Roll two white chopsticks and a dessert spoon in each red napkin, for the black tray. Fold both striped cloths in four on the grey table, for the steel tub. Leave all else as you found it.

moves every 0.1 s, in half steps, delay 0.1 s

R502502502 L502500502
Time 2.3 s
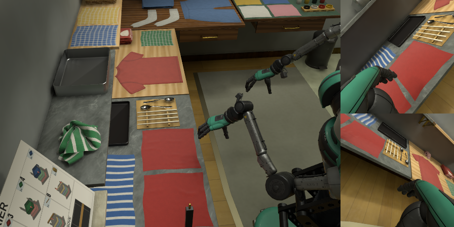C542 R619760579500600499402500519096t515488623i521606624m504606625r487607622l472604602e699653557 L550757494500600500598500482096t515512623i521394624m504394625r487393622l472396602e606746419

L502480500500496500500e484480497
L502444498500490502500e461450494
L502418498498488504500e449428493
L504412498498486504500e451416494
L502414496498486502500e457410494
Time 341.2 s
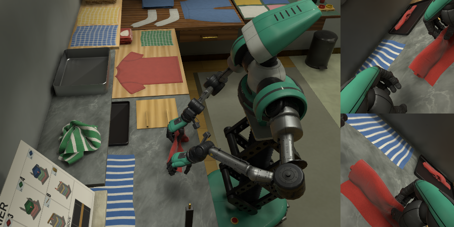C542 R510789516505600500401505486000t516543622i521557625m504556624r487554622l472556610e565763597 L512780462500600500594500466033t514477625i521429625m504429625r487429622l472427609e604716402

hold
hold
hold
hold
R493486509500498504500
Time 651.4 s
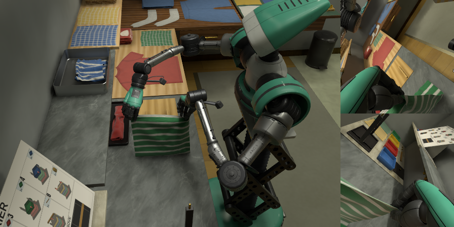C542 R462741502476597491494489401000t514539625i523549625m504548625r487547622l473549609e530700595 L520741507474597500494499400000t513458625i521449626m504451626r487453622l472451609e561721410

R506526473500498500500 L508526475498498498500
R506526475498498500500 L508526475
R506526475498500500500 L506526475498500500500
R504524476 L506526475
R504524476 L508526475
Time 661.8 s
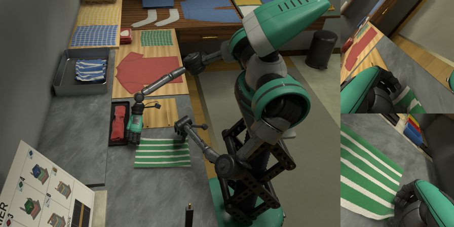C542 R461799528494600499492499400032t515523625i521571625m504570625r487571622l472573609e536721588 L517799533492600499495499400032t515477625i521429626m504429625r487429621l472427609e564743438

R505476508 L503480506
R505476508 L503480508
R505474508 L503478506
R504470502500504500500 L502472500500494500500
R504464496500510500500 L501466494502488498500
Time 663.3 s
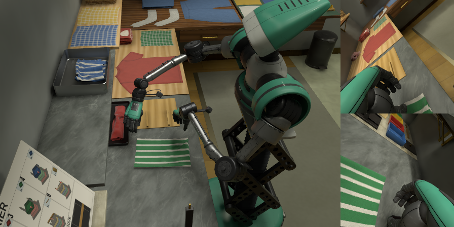C542 R461778526494600500475498403032t515523625i521571625m504570625r487571622l472573609e537712600 L517778532495600500517501401032t515477625i521429626m504429625r487429621l472427609e563741434

R504500500500502500500 L500502496500498500500
R504500500498512498500 L488504477502486498500
R502502502497522494500 L474504456502474496500
R502504504497526494500 L469506445501470494500
R502504502497526494500 L467506443503470494500
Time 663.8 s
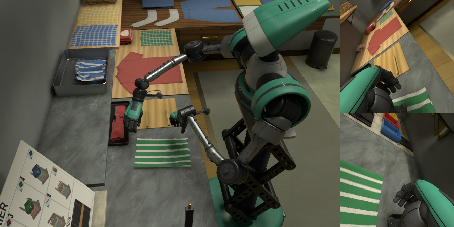C542 R461778527496600499464498407032t515523625i521571625m504570625r487571622l472573609e537712600 L513778525497600500529501404032t515477625i521429626m504429625r487429621l472427609e565741431

R502504504497528492500 L467506443504470496500
R502504502495528492500 L467506445502468496500
R500502502495528494500e491498485 L467506445501468494500
R502504504497526494500 L465506445501468494500
R502502504497526494500 L465506443501470494500
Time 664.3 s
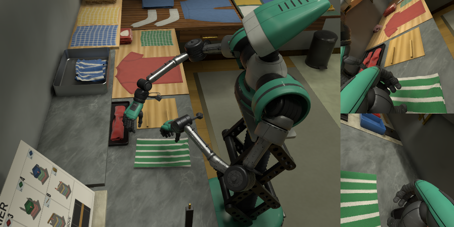C542 R460779527503600496440498420032t515523625i521571625m504570625r487571622l472573609e538710603 L503779509503600504558501419032t515477625i521429626m504429625r487429621l472427609e571740422

R502506502497528492500 L467506445502470496500
R502504502497528492500 L467506443502468496500
R502504502497526494500 L469506449502470496500
R504502502498516496500 L481504468502482498500
hold
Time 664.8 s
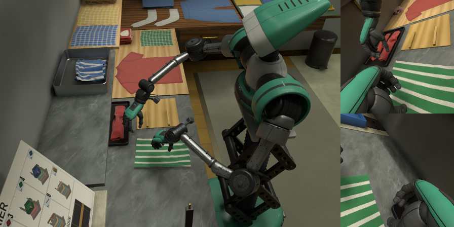C542 R460780528507599492424500435032t515523625i521571625m504570625r487571622l472573609e538710603 L494781496505600507576500435032t515477625i521429626m504429625r487429621l472427609e574739418

L502500500
R504500502 L504500502500500500500
R504502502500502502500 L500502500500498500500
R506510499500510500500 L482512496500490500500
R506522497500516500500 L459520492502480500500
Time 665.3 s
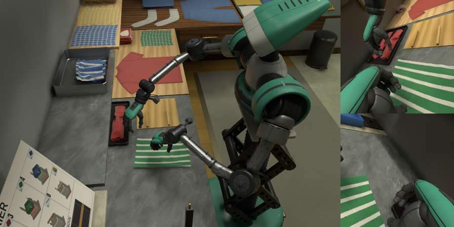C542 R460781528507599491422500438032t515523625i521571625m504570625r487571622l472573609e538710604 L492781495505600508579500438032t515477625i521429626m504429625r487429621l472427609e574740419

R506528495498520500500 L449526489502476500500
R508528495498522500500 L449528489502474500500
R508526497498522498500 L449526489504474500500
R508526497498522498500 L451526488504474500500
R506528497498522500500 L451526486502476500500
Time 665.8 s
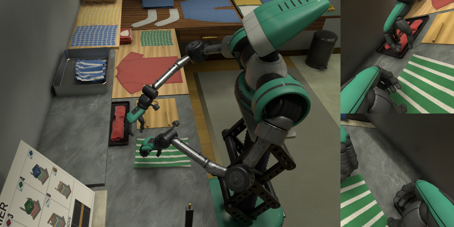C542 R460788527506599488411500454032t515523625i521571625m504570625r487571622l472573609e539714602 L478788492505599512591501458032t515477625i521429626m504429625r487429621l472427609e570742426

R508528497498522500500e492516475 L449526489502476500500
R508528497498522500500 L449526489502474502500
R506526495498522500500 L449526489502474502500
R508528495498522500500 L451526486502474500500
R508526497498520500500 L455522488502476500500
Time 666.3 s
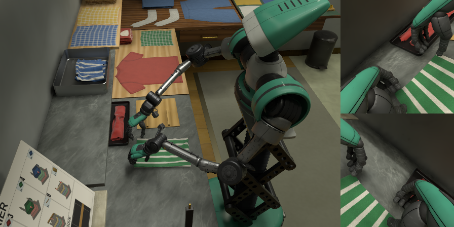C542 R460795526504599485404499471032t515523625i521571625m504570625r487571622l472573609e540718600 L465794490503599515597501477032t515477625i521429626m504429625r487429621l472427609e565742433

R506516499500512500500 L473514494
L492504499500494502500
R504502502500502500500
hold
R506500499
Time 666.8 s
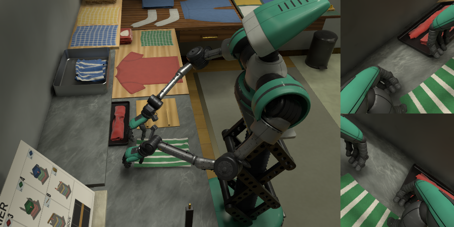C542 R461797525503599484402499479032t515523625i521571625m504570625r487571622l472573609e541721599 L460797488501599516599501486032t515477625i521429626m504429625r487429621l472427609e562741438

R506502499 L504502500
R506508501 L504508504
R506516501 L503514506
R506520501 L503518508
R506520499 L503518508
R506518499 L503520508
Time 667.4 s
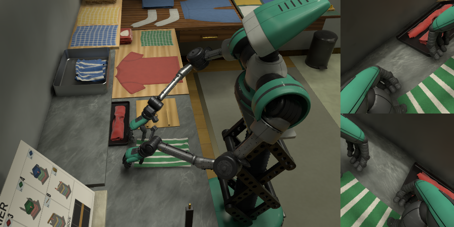C542 R461800526503599484402499479032t515523625i521571625m504570625r487571622l472573609e541722598 L459799489501599516599501486032t515477625i521429626m504429625r487429621l472427609e562742440

R506518501 L503518508
R506512501
hold
hold
hold
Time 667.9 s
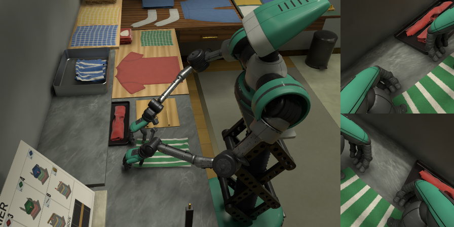C542 R461803525503599484402499479032t515523625i521571625m504570625r487571622l472573609e542724597 L459803491501599516599501486032t515477625i521429626m504429625r487429621l472427609e561742442

hold
hold
R506500501
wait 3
R506504499 L504502500
R506506499 L504504500
R506506499 L504504502
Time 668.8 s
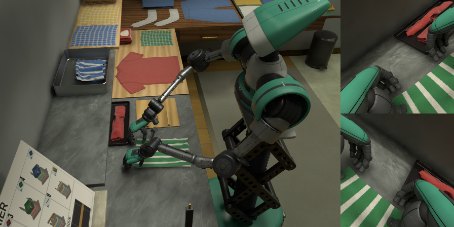C542 R461803526503599484402499479032t515523625i521571625m504570625r487571622l472573609e542724597 L459803491501599516599501486032t515477625i521429626m504429625r487429621l472427609e561742442

R504506500 L504504502
R504506498 L506504501
R506508497
L504504502
R506508499
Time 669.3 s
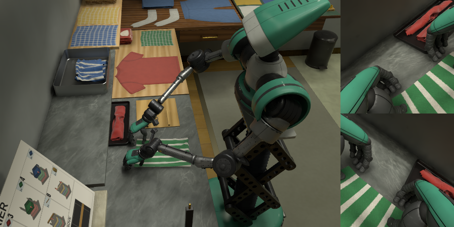C542 R461805525503599484402499479032t515523625i521571625m504570625r487571622l472573609e542724596 L459804491501599516599501486032t515477625i521429626m504429625r487429621l472427609e561742442

R506508499 L504504500
Rt500500499
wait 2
Rm500501501
Rt500499500r500497500l500497500 Lt500497499i500502499r500504500l500504500
R508508499t500504500i500498500m500500501r500495500l500495500 L506504499t501493499i500504499m500501500r500506500l500506500
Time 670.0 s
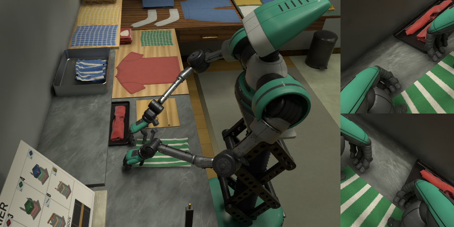C542 R461805525502599484402499479032t515523624i521571625m504570625r487571622l472573609e542724596 L459804491501599516599501486032t515476625i521430626m504429625r487429621l472427609e561742442

R510508501t501509499i500496499m500499500 L508504499t501489498i500506499m500502500l500505500
R512508501t501513498i500493499m500498500 L508504499t501487497i500506499m500503499
R512508501t501509498i500495499r500498500l500498500 L508504499t500492498l500501500
R512508501t500508498i500495499m500495499r500498500l500498500 L510504499t500492498i500504499m500504499r500502500l500502500
R512508501t500506499i500496500r500497500l500497500 L510504499
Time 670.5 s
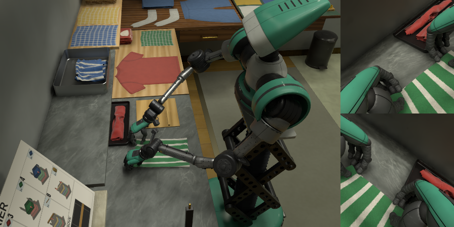C542 R462805525502599484402498479018t516534622i521564624m504570624r487565622l472568609e542724597 L460805491501599516599501486014t516463622i521437624m504431624r487435621l472433609e562742442

R512508501i500497500m500495500 L510504499i500503500m500503500l500502500
R512508501t500504499i500497499m500497500r500497500l500497500 Lt500497499i500503500m500503500r500503500l500502500
R512508503t500504499i500497499m500496500r500496500l500497500 L508506499r500503500l500502500
Ri500497500r500496500l500497500 L510506499t500498500i500502500m500502500r500504500l500502500
R512510503i500498500 L512506499t500498500i500502500m500502500l500502500
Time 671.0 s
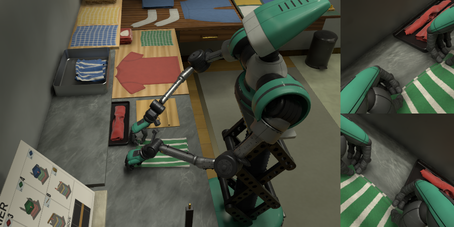C542 R463805525502599484402498479006t516540621i521559623m504563624r487563622l472563609e543725597 L461805491500599516599502486005t516458620i521441624m504436624r487437621l472436609e563743442

Rt500502500i500498500m500498500r500496500l500498500 Lm500502500r500503500l500502500
Rt500503500i500497500m500498500l500498500 Lt500497499i500503499m500503500r500503500l500502500
Rm500498500r500496500l500498500
Rt500503500i500497500m500497500r500496500l500498500 Lt500496499m500503500l500501500
Rt500504499i500497499m500497500r500495500l500497500
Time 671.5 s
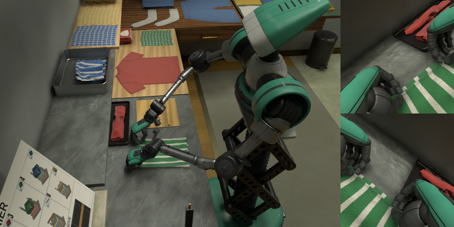C542 R463805525502599484402498479001t516542621i521557624m504560624r487560622l473560609e543725597 L461805491500599516599502486004t516458621i521442624m504437624r487441621l472439609e563743441

Ri500496499m500497500 Lr500501500l500501500
Rt500505499m500497500r500496500l500497500 Li500503500m500503500r500501500
Lm500503500l500501500
Rt500505498i500495498m500497499r500497500 Lt501496499r500502500
Rt500506498l500498500 Li500504499l500501500
Rm500497499r500498500 Lt501495499m500502500r500502500l500502500
Lm500503500
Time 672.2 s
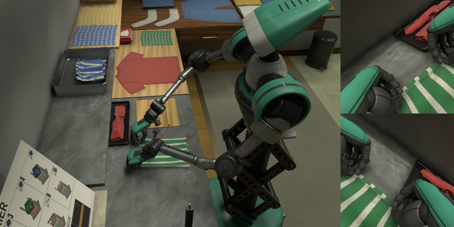C542 R463805525502599484402498479000t516543622i521557624m504557624r487555622l472556609e543725598 L461805491500599516599502486001t516457621i521443624m504439624r487443621l472441609e563743441

Ri499494499 Li500505498
Lt500494498r500501500l501501500
Lr500501500
Rt500506498i500494498m501498500r500498500l500499500
Ri500494498 Lr500501500l500501500
Rt500507498
hold
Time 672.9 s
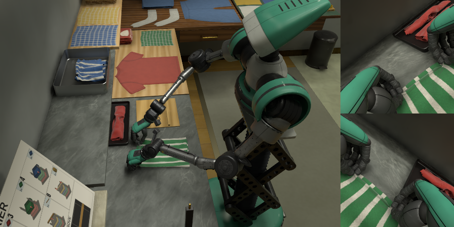C542 R463805526502599484402498479000t516543622i521556625m505555624r487553622l473554609e543725598 L461805491500599516599502486000t516456622i521442624m504441624r487445621l473443609e563743441

R508510501m500498500r500499500 Lm500502499
R506508501t500503499i499496499m499500500r500501500l500502500 L504504500t500498499i499504499m500502500r500499500l500499500
R504506502t500496501i499500500m499503501r500505500l500505500 L502502498t499506501i499499500m500499500r500495500l500495500
R504502502t499487502i500508500m500509501r499511500l500512500 L500500498t499514503i500494501m500495501r500490500l499491500
R502500500t500491502i500504500m500505501r500505500l500506500 L500496498t499512503i500495501m500496501r500493500l500493500
R500498500t500487501i501508500m500510501r500509500l500507500 L500494500t500514502i500491501m500490502r500491500l500492500
R500494498500498500500t500493501i500502501m500505501r501503500l500502500 L500492500500502500500t500505500i500498500m500497500r500498500l501497500
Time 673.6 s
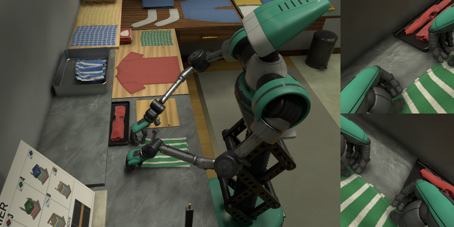C542 R463805526502599484402499479010t515535624i521561625m504560625r487560622l473563609e543724597 L461804491501599516599501486013t515466624i521438625m504438625r487438621l472436609e563743441

R502490498504492500500t500489500i500507500m500508500r501508500l500508500 L502490502496506500500t500507500i500494500m500494500r500494500l500493500
R506488497508488501500t500498500i500502500m500501500r500503500l500503500 L504486502492512501500t500501500i500499500m500500499r500499500l500498500
R506486497510486501500t500495500i500507500m500505500r500507500l500508500 L504484502490516501500t500506500i500494500m500495500r500494500l500494500
R506488497510484501500t500499500i500502500m500501500r500502500l500502500 L504484502490516501500t500502500i500498500m500499500r500498500l500498500
R506486497510484501500t500494500i500507500m500507500r500507500l500507500 L504484504490514501500t500506500i500494500m500494500r500493500l500494500
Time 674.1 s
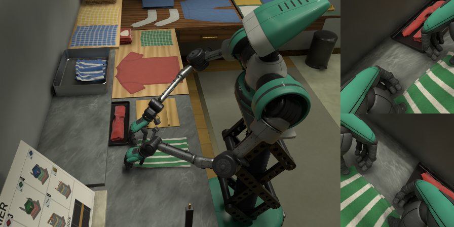C542 R462802525503599489404500472026t515526624i521567625m504567625r487567622l473569609e541722597 L460801491502599511598500479027t515474625i521432625m504432625r487432621l472429609e561741441

R506488497510486501500t500495500i500505500l500505500 L504486504490514501500
R506492497506492501500r500505500 L506492501494510501500t500504500i500496500m500496500r500496500
Rm500502500
L504500500
hold
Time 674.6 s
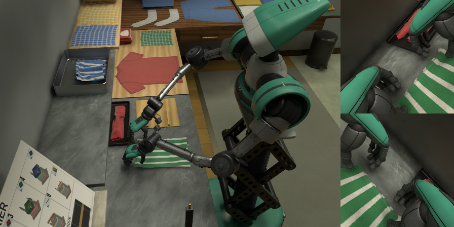C542 R463799525503600496407501463039t515520625i521574625m504574625r488575622l473576610e540720597 L460799491502600504595499469040t515481624i521426625m504426625r487425621l472424609e559740440

R504504502 L504502500
R504518500500498502500 L502516500
R504530498 L502530502
R504524500 L502524502500500502500
hold
hold
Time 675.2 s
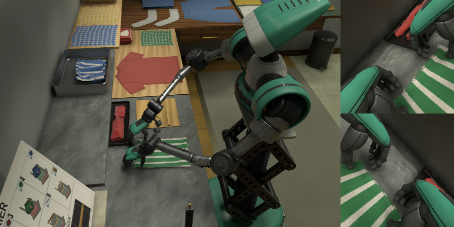C542 R462804525502600496408500462040t515520625i521574625m504574625r488575622l473576610e540722596 L460803491502600504595500469040t515481624i521426625m504426625r487425621l472424609e559740442

hold
R504502502 L506502499
R504506502 L506504499
R506508499 L504506500
R506510499 L504506502
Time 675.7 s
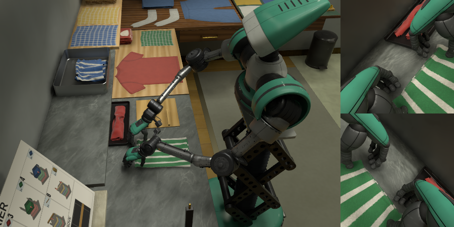C542 R462805525502600496408500462040t515520625i521574625m504574625r488575622l473576610e540722595 L460804491501600504595500469040t515481624i521426625m504426625r487425621l472424609e559740442

R506510499 L504506502
R506510499 L506508499
R506512501 L504508500
L504510500
R506510501
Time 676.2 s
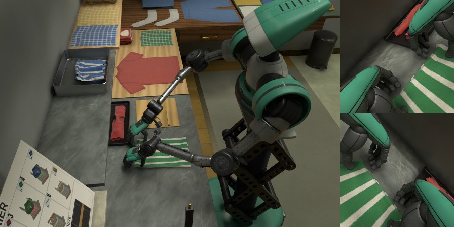C542 R462805525502600496408500462040t514519624i521574625m504574625r488575622l473576610e540722595 L460805491501600504595500469040t515481624i521426625m504426625r487425621l472424609e559740442

Rt502500500
hold
Lt501500500
hold
Rt501501500i500499500r500495500l500496500 Lt501497500i500501500r500505500l500504500
R506510503t501506500i500496500m500498500r500494500l500494500 L508508499t501493499i500504499m500501500r500506500l500506500
R508510503t502511498i500494499m500497499 L510508497t501488498i500506499m500502499l500505500
R508510503t502514498i500493499m500496499r500497500 Lt501486498i500507499m500503500
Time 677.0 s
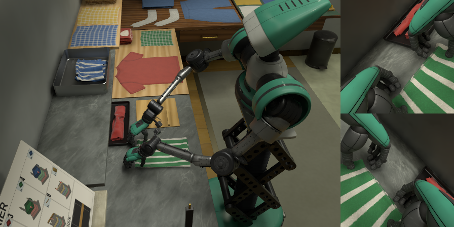C542 R462805525502600496408500462037t514521624i521572625m504574625r488570622l473572610e540722595 L460805491502600504595500469036t515478624i521428625m504426625r487430621l472428609e559740442

R508510503t501511498m500496499r500497500l500497500 L508508497t501492499i500504500m500503500r500501500l500501500
R508508503t501509499i500495499m500496500r500497500 Lt501492499i500504500m500504500r500502500l500502500
R510508503t501506499i500496499m500496500r500497500l500497500 L510508497t500494499i500504500m500505500r500503500l500503500
R510510503t500505499i500496499m500496500r500497500l500497500 L512508497t500494499i500504499m500506500r500504500l500504500
Rt500504499i500496500m500496500r500497500l500496500 L512508497t500495499i500504499m500506500r500504500l500504500
